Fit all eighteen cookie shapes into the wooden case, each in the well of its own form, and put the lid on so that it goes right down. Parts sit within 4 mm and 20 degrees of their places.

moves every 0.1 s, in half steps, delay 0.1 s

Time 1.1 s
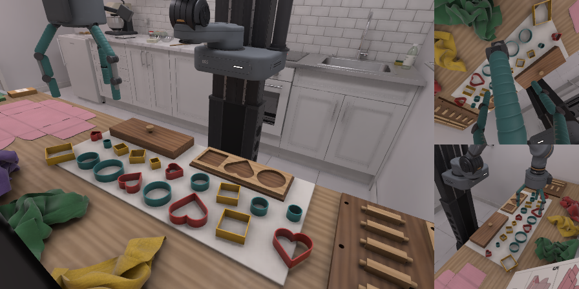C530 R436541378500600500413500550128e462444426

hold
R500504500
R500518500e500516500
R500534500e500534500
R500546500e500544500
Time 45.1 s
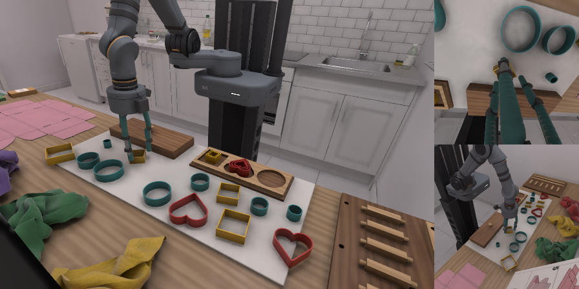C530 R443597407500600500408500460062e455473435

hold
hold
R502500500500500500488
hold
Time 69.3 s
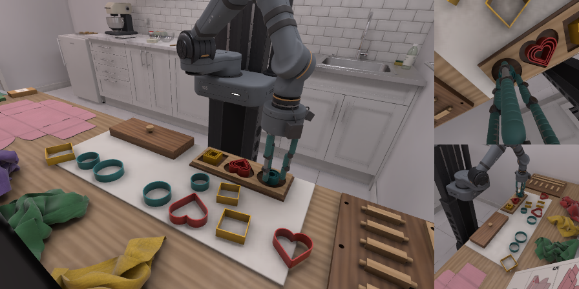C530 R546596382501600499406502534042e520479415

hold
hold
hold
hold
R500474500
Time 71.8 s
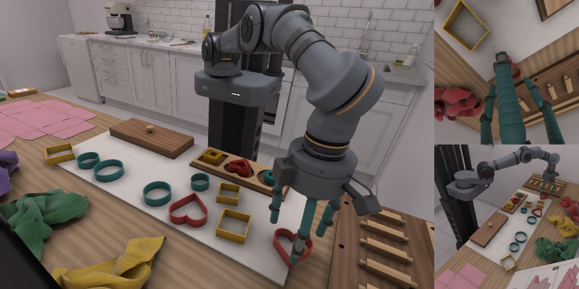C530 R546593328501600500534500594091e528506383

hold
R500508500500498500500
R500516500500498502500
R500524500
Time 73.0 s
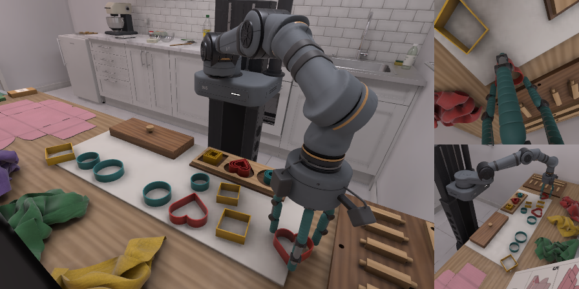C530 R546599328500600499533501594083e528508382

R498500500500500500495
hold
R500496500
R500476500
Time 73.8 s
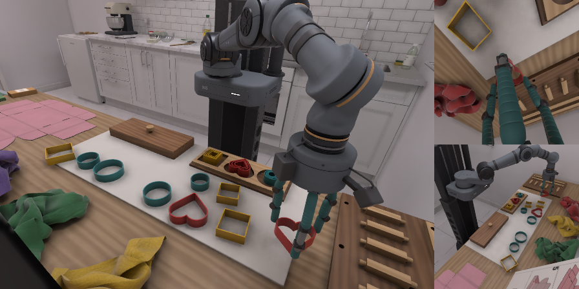C530 R545589330500600499524501597082e527501385

R483474548500446500500
R483484552502436500500
R483492554502432500500
R483496556502432500500
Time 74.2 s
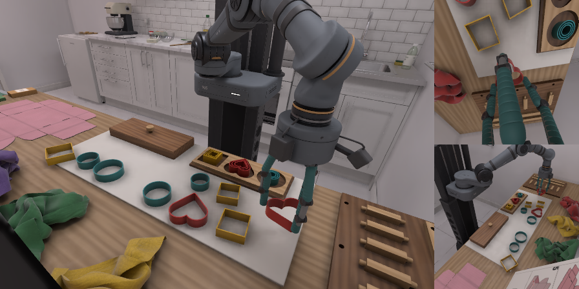C530 R542585341500600498479502598082e521490393

R481498558502432500500
R481498558502432500500
R483500556502432500500
R483500554502432502500
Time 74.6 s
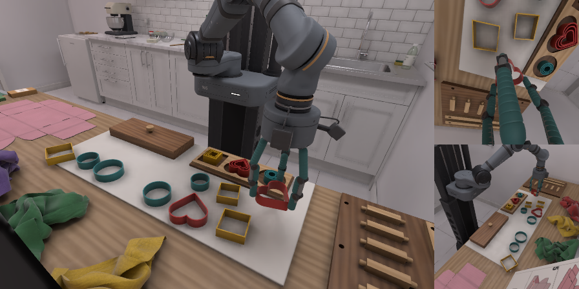C530 R538584353501600498434502575082e516483402

R481500554502432502500
R481500556500432500500
R483500556500432500500
R483500556502432500500
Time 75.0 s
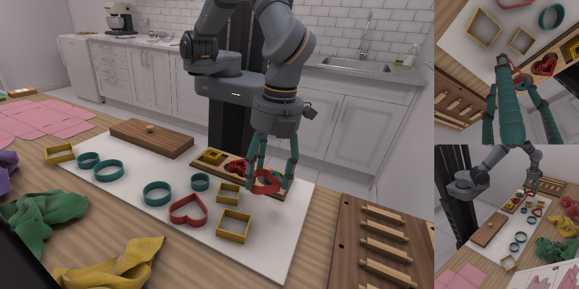C530 R534584365501600498406501533082e512477410

R483500556502432500500
R481500556502432500500
R481500556502432502500
R481500554502432502500
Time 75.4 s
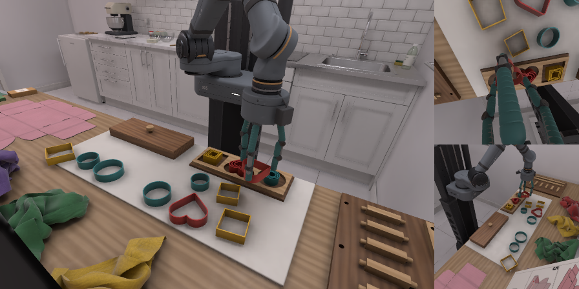C530 R531584377501600498402501483082e508472417

R483502554502432500500
R483504552502432500500
R483506548500432500500e486494528
R487510542500434500500e490498522
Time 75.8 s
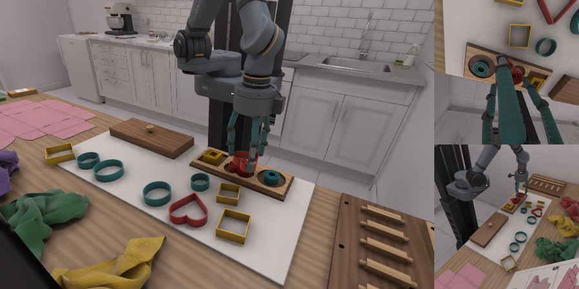C530 R527585388501600499423500437082e505469424

R490512534500440500500e492498518
R492516522502456500500
R496518514502472500500
R498514506
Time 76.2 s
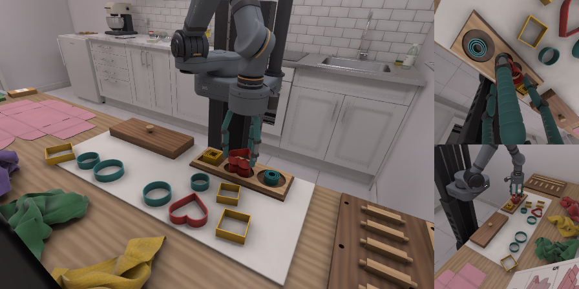C530 R525589393501600499449500414082e505469426

R500504502500496500500
R500500500
hold
hold
R500502498502500502500
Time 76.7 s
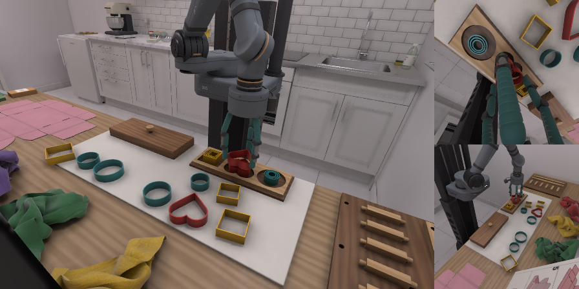C530 R525589393501600499450500413082e505470426

R498506498
R500508498502500500500
R500508500
R500508500
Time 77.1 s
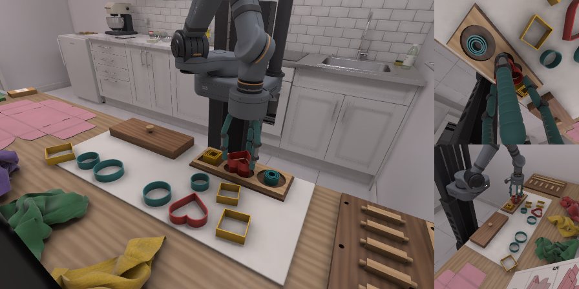C530 R525591393501600501450501413082e505471424

R500508500
R500508500
R500508500
R500508502
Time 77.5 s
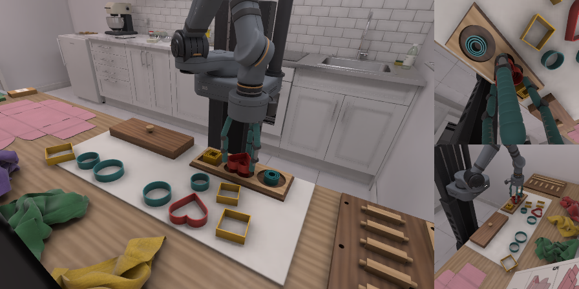C530 R525592393501600501450501413082e506472423

R502508502
R502510500
R500510500
R500510500
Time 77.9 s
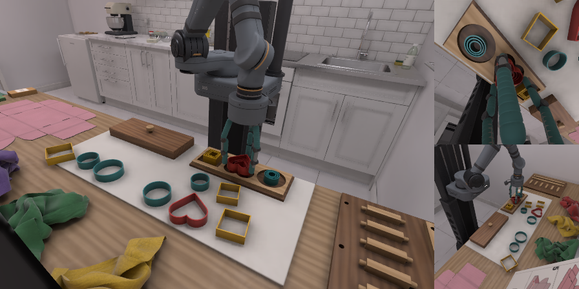C530 R526594393501600501450501413082e507473422

R500510500
R500510500
R500508500500500500510
R500506500500500500506
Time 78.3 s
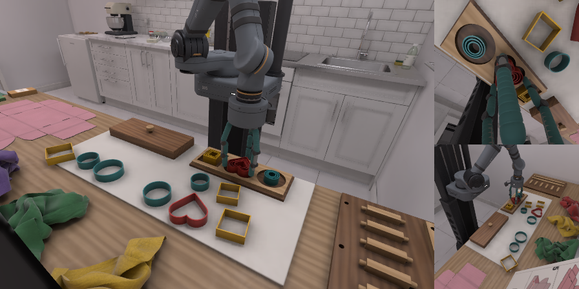C530 R526597393501600501450501413082e507474421

R500502500
hold
hold
hold
R500476500
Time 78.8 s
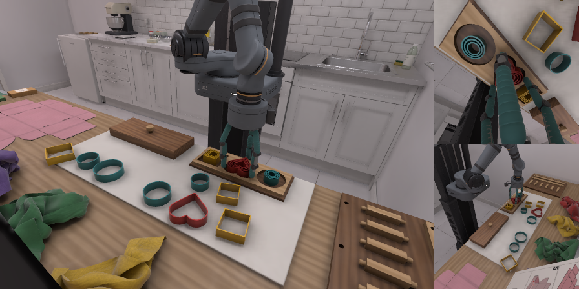C530 R526597393501600501450501413088e507474421

R494454496
R464456479500508500500
R433474463500518500472
R415490453500522500500
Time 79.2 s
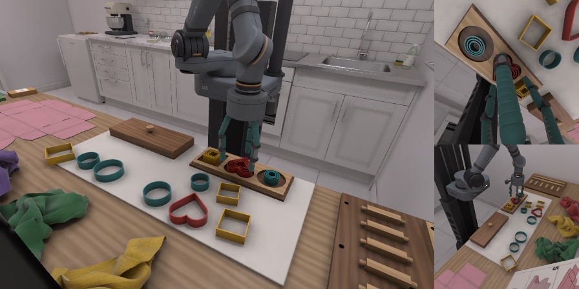C530 R521589391501600500447501415088e501470423

R413498453500524500500
R417504455498526502500
R427508459498526502500
R446516469500524502500
